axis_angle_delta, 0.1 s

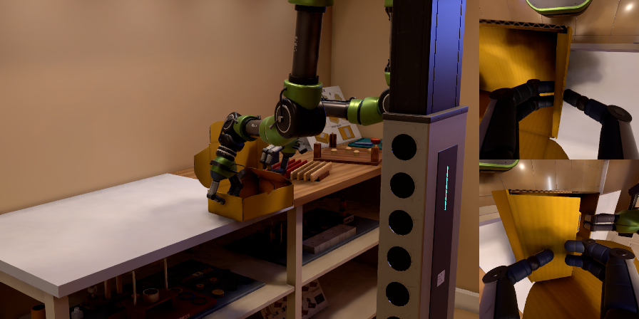R 438 -87 107, 17 69 -70, -2 71 70, 14, tips 0 -16 129, 12 16 131, -12 15 130. L 458 100 44, 9 -17 -98, 12 98 -16, 6, tips 0 13 129, 12 -11 130, -12 -11 130. Base. Camera -718 1454 563, 62 -75 -21, -77 -63 -1

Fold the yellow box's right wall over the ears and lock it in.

right position: 0.0 0.1 -0.1; rotation: 0.95 -0.10 0.30 0.1; gripper: 1.6; thumb: 0.0 -0.2 0.1; index: 0.0 0.0 0.0; middle: 0.0 0.0 0.0
left position: 0.0 0.0 -0.1; gripper: 0.0; thumb: 0.0 -1.2 -0.7; index: 0.0 0.7 -0.4; middle: 0.0 0.8 -0.4
base: 0.0 0.0 0.0
